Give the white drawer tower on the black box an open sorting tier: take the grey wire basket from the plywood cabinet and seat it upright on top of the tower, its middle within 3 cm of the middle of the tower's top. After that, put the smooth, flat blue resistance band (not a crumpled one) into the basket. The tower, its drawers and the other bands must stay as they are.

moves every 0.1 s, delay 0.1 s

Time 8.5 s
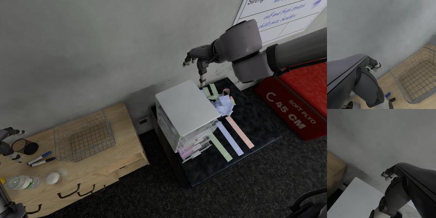C561 R530599343500600500457500590096t515488623i526605624m505606625r484606622l460602603e593504277 L358637283500600500543500410096t515512623i526395624m505394625r484394622l460398603e408630204 E475560

hold
B499501503
B495504511
B489509523
B483514535
B478518545
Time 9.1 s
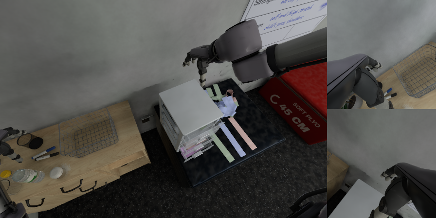C560 R530599343500600500457500590096t515488623i526605624m505606625r484606622l460602603e594504277 L358637283500600500543500410096t515512623i526395624m505394625r484394622l460398603e408630206 E475560

B473521556
B469524565
B465527572
B463529577
B461530580
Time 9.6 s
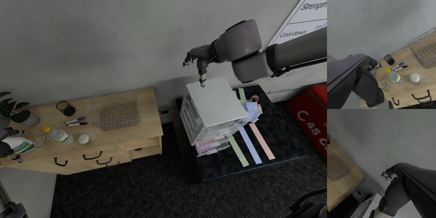C561 R530599343500600500457500590096t515488623i526605624m505606625r484606622l460602603e595504277 L358637283500600500543500410096t515512623i526395624m505394625r484394622l460398603e409630209 E475560

B459530584
B459530582
B460530582
B462528578
B464527575
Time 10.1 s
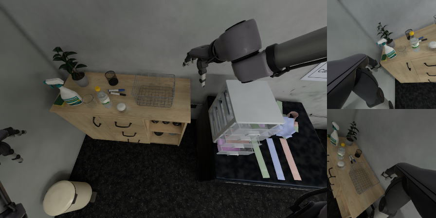C561 R530599343500600500457500590096t515488623i526605624m505606625r484606622l460602603e595504277 L358637283500600501543501410096t515512623i526395624m505394625r484394622l460398603e409630209 E475560

B468525567
B472522558
B476519551
B481515541
B487511528
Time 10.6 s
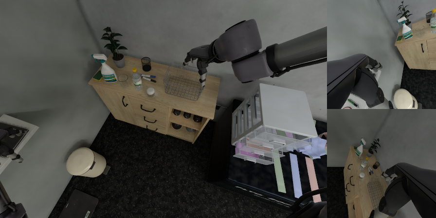C561 R530599343500600500457500590096t515488623i526605624m505606625r484606622l460602603e594503277 L358637282500600500543500410096t515512623i526395624m505394625r484394622l460398603e408630206 E475560

B492507517
hold
hold
hold
hold
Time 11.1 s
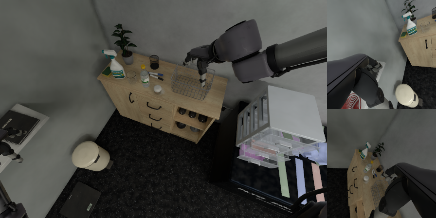C561 R530599343500600500457500590096t515488623i526605624m505606625r484606622l460602603e593504277 L358637283500600500543500410096t515512623i526395624m505394625r484394622l460398603e408630204 E475560

hold
R500501500 L500501500
R500504500e500504500 L500504500e500504500
R500509500e500509500 L500509500e500509500
R500514500e499514499 L500514500e500515500
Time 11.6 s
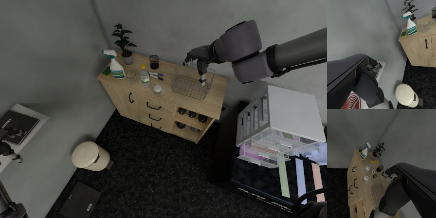C561 R530599343500600500457500590096t515488623i526605624m505606625r484606622l460602603e593504277 L358637283500600500543500410096t515512623i526395624m505394625r484394622l460398603e408630204 E475560

R500519500e500519500 L500519500e500519500
R500524500e501523502 L500524500e501523499
R500527500e502526504 L500527500e501524498
R500526500e501524503 L500526500e501523499
R500524500e501524501 L500524500e501523499
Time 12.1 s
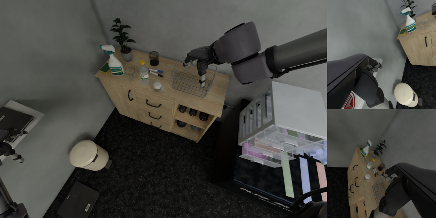C561 R530601343500600500457500590096t515488623i526605624m505606625r484606622l460602603e593504277 L358638283500600500543500410096t515512623i526395624m505394625r484394622l460398603e408630203 E475560

R500522500e500522500 L500521500e500522500
R500522500e500522500 L500521500e500522500
R500521500e500521499 L500521500e500521500
R500521500e500521500 L500521500e500521500
R500521500e500521499 L500521500e500521500
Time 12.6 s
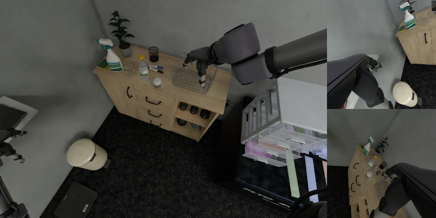C561 R530601343500600500457500590096t515488623i526605624m505606625r484606622l460602603e593504278 L358639283500600500543500410096t515512623i526395624m505394625r484394622l460398603e408630203 E475560

R500521500e500521500 L500521500e500522500
R500521500e500521499 L500521500e500522500
R500521500e500521500 L500521500e500522500
R500522500e500522500 L500521500e500522500
R500522500e500522500 L500522500e500522500
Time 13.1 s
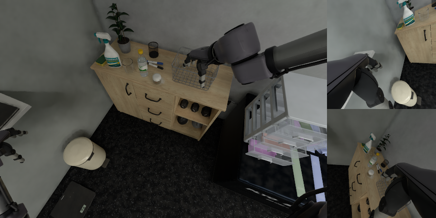C561 R530601343500600500457500590096t515488623i526605624m505606625r484606622l460602603e593505278 L358638283500600500543500410096t515512623i526395624m505394625r484394622l460398603e408631203 E475560

R500522500e500522500 L500522500e500522500
R500522500e500522500 L500522500e500522500
R500522500e500522500 L500522500e500522500
R500522500e500522500 L500522500e500522500
R500521500e500522499 L500522500e500522500
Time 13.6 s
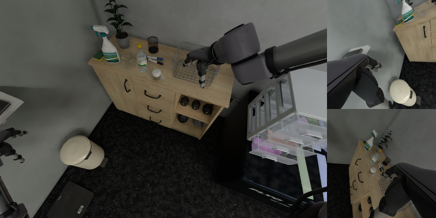C561 R530601343500600500457500590096t515488623i526605624m505606625r484606622l460602603e593504278 L358639283500600500543500410096t515512623i526395624m505394625r484394622l460398603e408630203 E475560

R500520500e500521498 L500520500e499522500
R500517500e498519496 L500517500e498521501
R500512500e498513496 L500511500e499515501
R500506500e499507498 L500506500e499508501
hold
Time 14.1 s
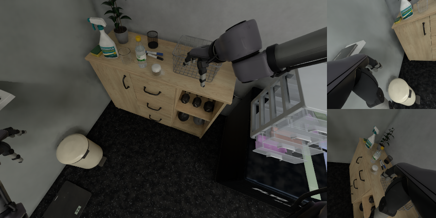C561 R530599343500600500457500590096t515488623i526605624m505606625r484606622l460602603e593504277 L358637283500600500543500410096t515512623i526395624m505394625r484394622l460398603e408630204 E475560

hold
hold
E490494
E464481
E433465
E408452
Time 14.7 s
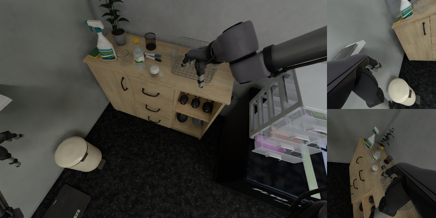C559 R526599344500600500454500589096t515488623i526605624m505606625r484606622l460602603e591504279 L357637277500600500546500411096t515512623i526395624m505394625r484394622l460398603e409631200 E473559

E403449
E422459
hold
hold
hold
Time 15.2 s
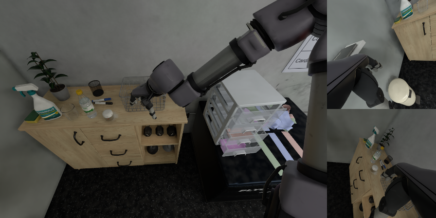C547 R478604341500600500422500562096t515488623i526605624m505606625r484606622l460602603e563509309 L350642212500600500578500437096t515512623i526395624m505394625r484394622l460398603e429635162 E449547

hold
hold
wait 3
R500499501
R500498502500500501500
R500495504500500503500
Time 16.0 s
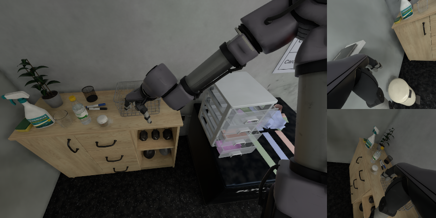C546 R475604341500600500420500560096t515488623i526605624m505606625r484606622l460602603e561509310 L350642208500600500579500439096t515512623i526395624m505394625r484394622l460398603e430636160 E447546

R500494507500501504500
R500492509500501505500
R501490511500501506500
R502488513500501507500
R502487515500501509500
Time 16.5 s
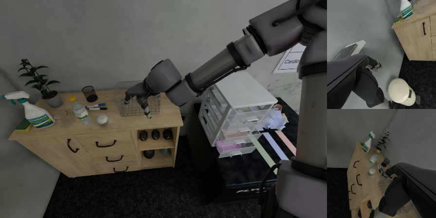C546 R475600345491600500421493561096t515488623i526605624m505606625r484606622l460602603e567512313 L350642208500600500579500439096t515512623i526395624m505394625r484394622l460398603e431636160 E447546

R503485516500501510500
R504485518500501510500
R505484520500502511500
R506484522500503512500
R508484523500503513500
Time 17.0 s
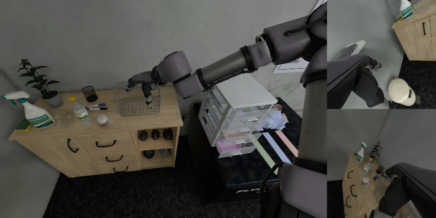C546 R476592354473596500426479563096t515488623i526605624m505606625r484606622l460602603e581522319 L350642208500600500579500439096t515512623i526395624m505394625r484394622l460398603e431636160 E447546

R509485524500503514500
R510486525500503514500
R511488525500503514500
R512491526500504515500
R513494526500505516500
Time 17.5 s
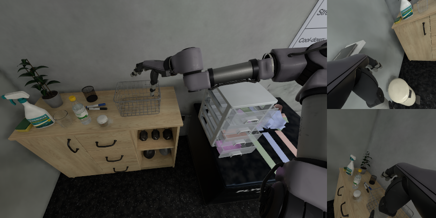C546 R480584367451587502436462567096t515488623i526605624m505606625r484606622l460602603e596542324 L350642208500600500579500439096t515512623i526395624m505394625r484394622l460398603e431636160 E447546

R513497526500505516500
R512500525499505516500
R510503524498505516500
R507507522498505515500
R505511521497506515500
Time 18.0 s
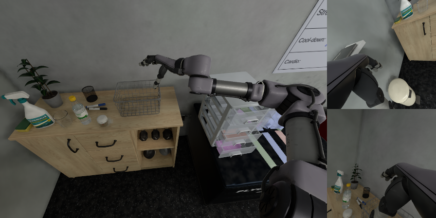C546 R484583379431572506453449572096t515488623i526605624m505606625r484606622l460602603e604574326 L350642208500600500579500439096t515512623i526395624m505394625r484394622l460398603e430636160 E447546

R502514519497506515500
R498517516497506514500
R494520517498506512500
R491522520500507507500
R489525525503509499500
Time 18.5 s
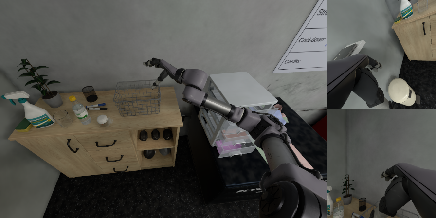C546 R484591389416553511475444579096t515488623i526605624m505606625r484606622l460602603e596607323 L350642208500600500580500439096t515512623i526395624m505394625r484394622l460398603e431636160 E447546

R488528530507510489500
R487527530509509480500
R487526529509506473500
R487526526507504470500
R484529523503504469500
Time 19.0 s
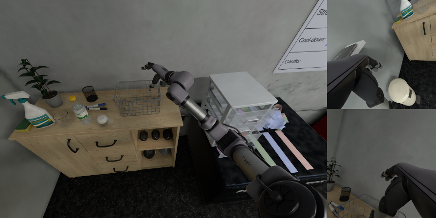C546 R478605404436571529469442575096t515488623i526605624m505606625r484606622l460602603e569627321 L350642208500600500580500439096t515512623i526395624m505394625r484394622l460398603e431636161 E447546

R477531516498507472500
R471530508494511479500
R468526500493514486500
R468520495494516491500
R468514490495516494500
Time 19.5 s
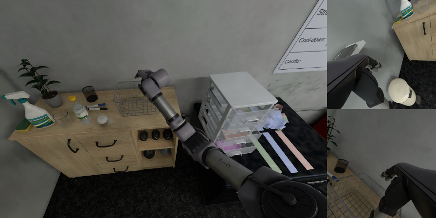C546 R466620409471591529462461584096t515488623i526605624m505606625r484606622l460602603e533626318 L350642208500600500580500439096t515512623i526395624m505394625r484394622l460398603e431636161 E447546

R468510487497515496500
R469505484499513496500
R468502481500511496500
R468498479501510496500
R469496479502508497500
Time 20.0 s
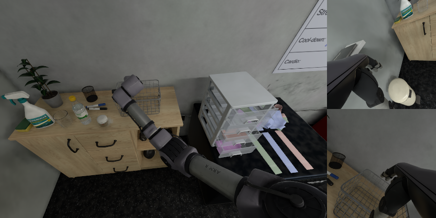C546 R450624401484594531480467592096t515488623i526605624m505606625r484606622l460602603e511621308 L350642208500600500580500439096t515512623i526395624m505394625r484394622l460398603e431636161 E447546

R470493478503507497500
R473491479504505497500
R475490480504504498500
R478490481504503498500
R481492483503503498500
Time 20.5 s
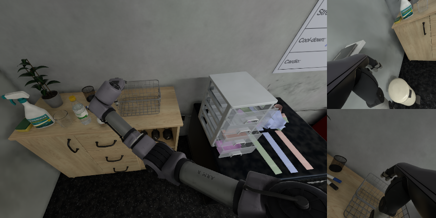C546 R436619391492592537488462592096t515488623i526605624m505606625r484606622l460602603e498616298 L350642208500600500579500439096t515512623i526395624m505394625r484394622l460398603e431636160 E447546

R484493486503502498500
R487493489503501499500
R491495491
R495497495
hold
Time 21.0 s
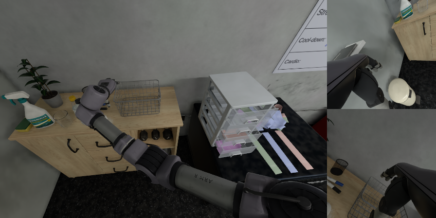C546 R430616385495591542490458590096t515488623i526605624m505606625r484606622l460602603e492612293 L350642208500600500579500439096t515512623i526395624m505394625r484394622l460398603e431636160 E447546

hold
R500500500
hold
Rt500501500i500499500m500499500r500499500l500499500
R503502502t500504501i500496501m500495500r500496500l501497502
R507504505t500507501i499493501m500492500r501492500l501495503
R514508511500499500500t500509501i499491501m500490500r501490500l502493503
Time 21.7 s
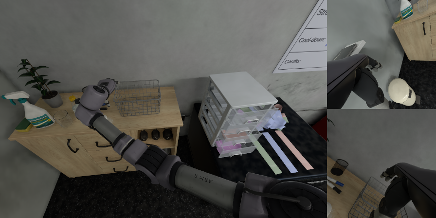C546 R430616385495591542489458590096t515491624i526602625m505603625r484603622l461600604e492612293 L350642208500600500579500439096t515512623i526395624m505394625r484394622l460398603e431636160 E447546

R520512516500498500500t500510500i499490500m500490500r501490500l502493503
R527516521500498500500t500511500i499490500m500490500r501490500l501494503
R531518524500497500500t500511500i499490500m500490500r501490500l501495501
R534520526500497500500t500511500i499490500m500489500r501490500l502493501
R535520527501497500500t500505500i499491500m500490500r501490500
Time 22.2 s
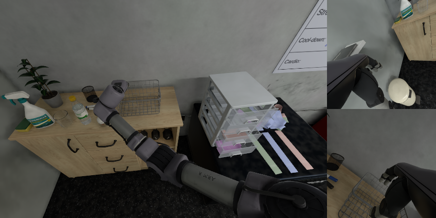C546 R442623395494591541486458590063t515508624i524585626m505586625r486586622l464587609e500619298 L350642208500600500579500439096t515512623i526395624m505394625r484394622l460398603e431636160 E447546

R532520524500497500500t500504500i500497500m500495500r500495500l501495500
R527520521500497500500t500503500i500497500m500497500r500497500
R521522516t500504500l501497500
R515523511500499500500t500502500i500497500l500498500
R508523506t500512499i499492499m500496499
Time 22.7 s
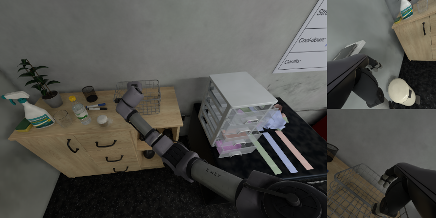C546 R455633405492591541482458589050t515514624i523578626m505578625r486579622l465580610e513627304 L350642208500600500579500439096t515512623i526395624m505394625r484394622l460398603e430636160 E447546

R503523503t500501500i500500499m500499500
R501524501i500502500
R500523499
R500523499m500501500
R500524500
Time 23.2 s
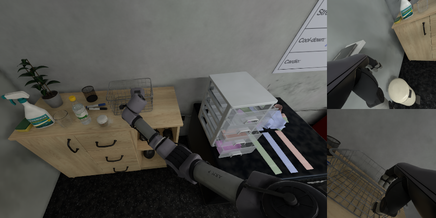C546 R457645407492591541482458589046t515516624i523577625m505577625r486579622l465579610e516630304 L350642208500600500579500439096t515512623i526395624m505394625r484394622l460398603e431636160 E447546

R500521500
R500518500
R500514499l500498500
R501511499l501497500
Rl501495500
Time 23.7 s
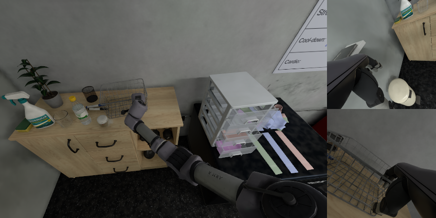C546 R457654407492591541481458589047t515516624i523577626m505578625r486579622l465582609e517632303 L350642208500600500579500439096t515512623i526395624m505394625r484394622l460398603e431636160 E447546

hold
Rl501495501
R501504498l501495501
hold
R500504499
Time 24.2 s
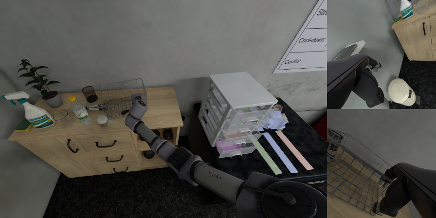C546 R457655407492591542481458589047t515516624i523577626m505578625r486579622l465579609e517632303 L350642208500600500579500439096t515512623i526395624m505394625r484394622l460398603e431636160 E447546

R499503500
R496503503500500501500l501495500
R492502504
R487502504500498501500
R481499503500496501500
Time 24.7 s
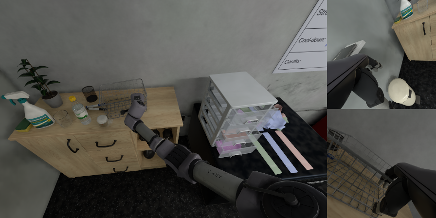C546 R455656409491591541481458589047t515516624i523577626m505578625r486579622l466575609e516629304 L350642208500600500579500439096t515512623i526395624m505394625r484394622l460398603e430636160 E447546

R476499500500494500500l500502500
R471498496500491500500l499504500
R471500493500491500500
R475500493500491500500
R481500494500493500500
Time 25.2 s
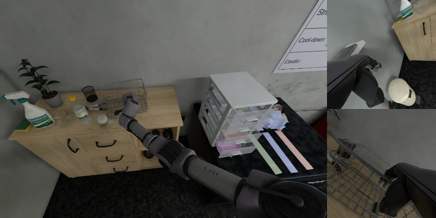C546 R443656408487591540470458586047t515516624i523577626m505578625r486579622l466578609e509622305 L350642208500600500579500439096t515512623i526395624m505394625r484394622l460398603e431636160 E447546

R487499496500495501500
R493500498
hold
hold
hold
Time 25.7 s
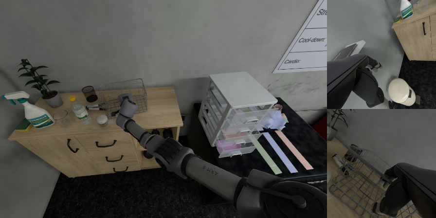C546 R437656406483591539465458583047t515516624i523577626m505578625r486579622l465578609e506619305 L350642208500600500579500439096t515512623i526395624m505394625r484394622l460398603e431636160 E447546

hold
hold
R501500501
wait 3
Rt500503500i500497500m500497500r500497500l501497500
Rt500505500i500495500m500495500r500495500l501495500
Ri499494500m500495500r500495500l501495500
Rt500504500i499494500m500495500r500495500l501495500
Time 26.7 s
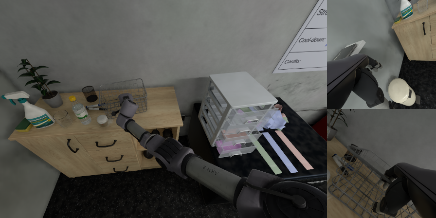C546 R437656406483591539465458583042t515518624i523575626m505575625r487576622l466575609e506619305 L350642208500600500579500439096t515512623i526395624m505394625r484394622l460398603e431636160 E447546

Rt500504500i499494500m500495500r500495500l501495500
Rt500504500i499494500m500495500r500495500l501495500
Rt500504500i499494500m500495500r500495500l501495500
Rt500504500i499494500m500495500r500495500l501495500
Rt499505500i499494500m500495500r500495500l501495500
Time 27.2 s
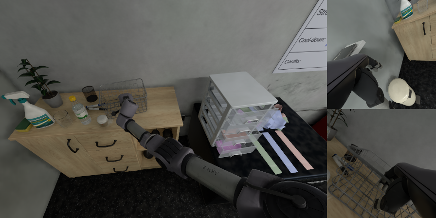C546 R437656406483591539465458583027t516524624i522565626m505567625r487568622l468567609e506619305 L350642208500600500579500439096t515512623i526395624m505394625r484394622l460398603e431636160 E447546

Rt499505500i499494500m500495500r500495500l501495500
Rt500505500i499494500m500495500r500494500l501495500
Rt500505500i499493500m500495500r500494500l501495500
Rt500501500i499493500m500495500r501494500l501495500
R500500500m500495500r501494500l501495500
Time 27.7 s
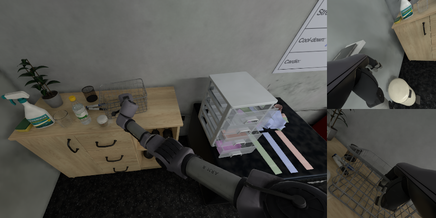C546 R437656406483591539465458583013t515530625i521556626m505560625r488560622l469560609e506619305 L350642208500600500579500439096t515512623i526395624m505394625r484394622l460398603e431636160 E447546

Rt500499500m500495500r501494500l501495500
Rm500495500
Rt502516495i499491496m500498498r501494499l501494500
Rt503531488i499483493m500495496
Rt506542478i498478489m500493495
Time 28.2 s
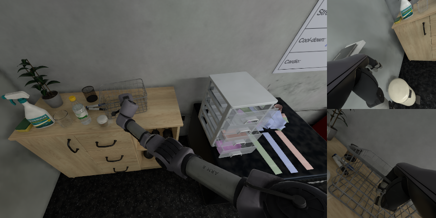C546 R437656406483591538465458584005t515531625i521550625m505551625r489550622l471552610e506619305 L350642208500600500579500439096t515512623i526395624m505394625r484394622l460398603e431636160 E447546

hold
R500498501t506540479
R500495501t506539480r500495498l500497499
R500490500l500496499
R500480499
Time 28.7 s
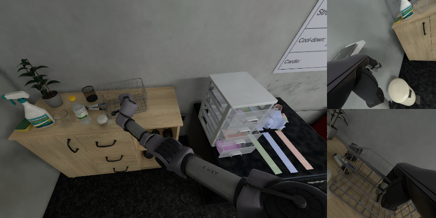C546 R437656406484591537465459584000t515534623i520548625m505548622r489548621l471549610e506619306 L350642208500600500579500439096t515512623i526395624m505394625r484394622l460398603e430636160 E447546

R500469498
R500457496
R500451494502500500500
R500446493
R502444492
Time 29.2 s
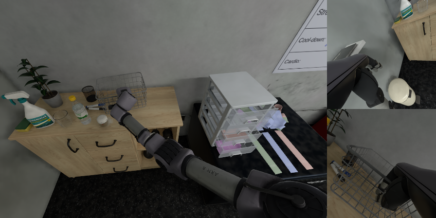C546 R437640404484591537465459584000t515534624i520548625m505548622r489547621l472548609e506620305 L350642208500600500579500439096t515512623i526395624m505394625r484394622l460398603e430636161 E447546

R506443491
R512445490502502500500
R518449488502503500500
R524451486502503500500m500495497r500495497l499498499
R529454485502504500500
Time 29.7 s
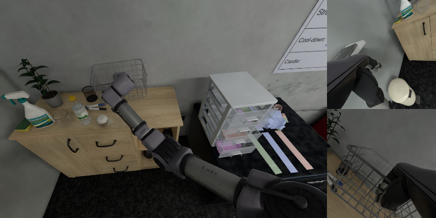C546 R442614398485591538466459585000t515534624i520548625m505548622r489547621l472548610e504618305 L350642208500600500579500439096t515512623i526395624m505394625r484394622l460398603e430636160 E447546

R531458486501505500500
R529463487501504500500
R524469489502503500500
R516479493502503500500
R510486496t506538480i498480490r500496498l499498499
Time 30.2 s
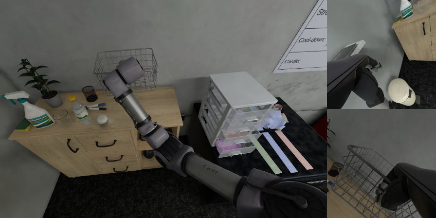C546 R456594391487591539471459587000t515534624i520548625m505548622r489546621l472548609e506617307 L350642208500600500579500439096t515512623i526395624m505394625r484394622l460398603e430636160 E447546

Rl499498499
R501496500l499498499
Rl499499500
Rl499499500
R500498500503500500500l499498499
